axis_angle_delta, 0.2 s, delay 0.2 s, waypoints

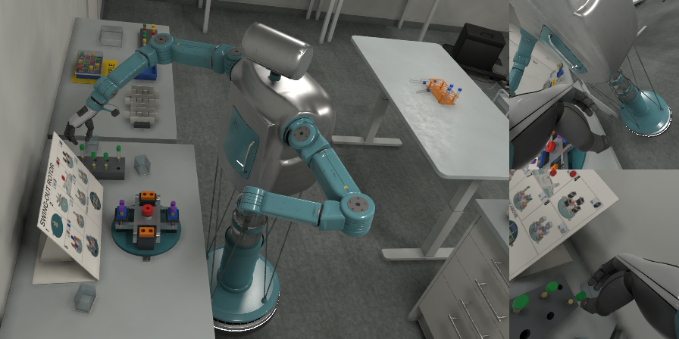R 593 -337 138, 0 0 -100, 100 8 0, 27, tips 15 26 125, 21 67 126, 4 68 125. L 240 275 203, 0 0 -100, 36 93 0, 53, tips 15 -13 124, 21 -81 125, 4 -81 125. Base. Camera 894 1137 1329, -46 -61 -64, -87 47 18

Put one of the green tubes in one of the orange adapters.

right position: -0.4 0.2 -1.5; gripper: 2.7; thumb: 0.0 0.2 0.0; index: 0.0 -0.1 0.0; middle: 0.0 -0.1 0.0
left position: 0.1 0.0 0.1; gripper: 5.3; thumb: 0.0 0.0 0.0; index: 0.0 0.0 0.0; middle: 0.0 -0.1 0.0
base: 0.0 0.0 0.0
